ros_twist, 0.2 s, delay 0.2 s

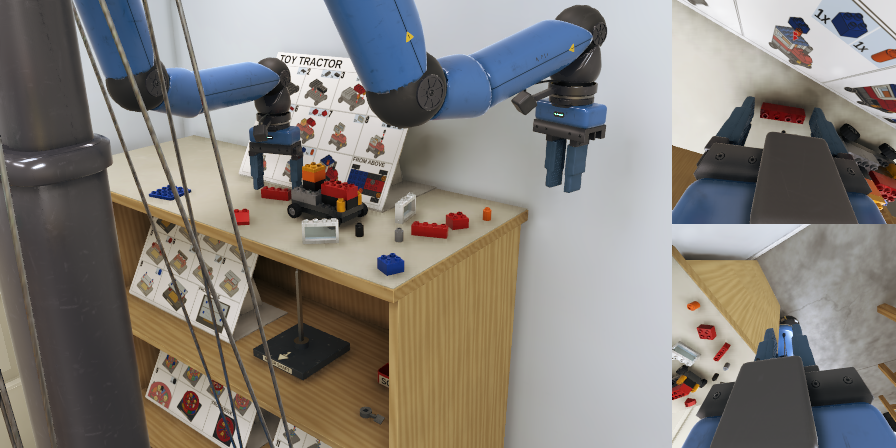R 534 -338 132, 0 0 -100, -26 -97 0, 24. L 477 248 27, 0 0 -100, 31 -95 0, 80. Base. Camera -445 -738 458, 69 62 -36, 66 -75 -3

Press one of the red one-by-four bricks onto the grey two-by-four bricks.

right_twist: {linear: {x: 0.000, y: 0.000, z: 0.000}, angular: {x: 0.00, y: 0.00, z: 0.00}}
right_gripper: {position: 0.024}
left_twist: {linear: {x: -0.001, y: 0.000, z: -0.010}, angular: {x: 0.00, y: 0.00, z: -0.02}}
left_gripper: {position: 0.040}
cmd_vel: {linear: {x: 0.000, y: 0.000}, angular: {z: 0.00}}
